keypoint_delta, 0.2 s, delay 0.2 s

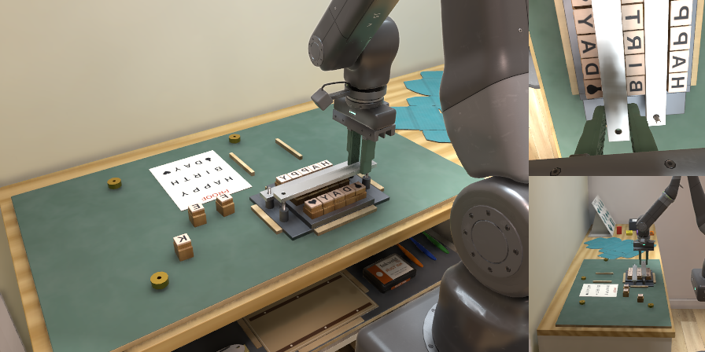R 160 448 765, 0 100 0, -52 0 85, 23. Base. Camera 528, -2 52 85, 100 3 0

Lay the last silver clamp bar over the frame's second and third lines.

R500511500488501520512500480 B500500500
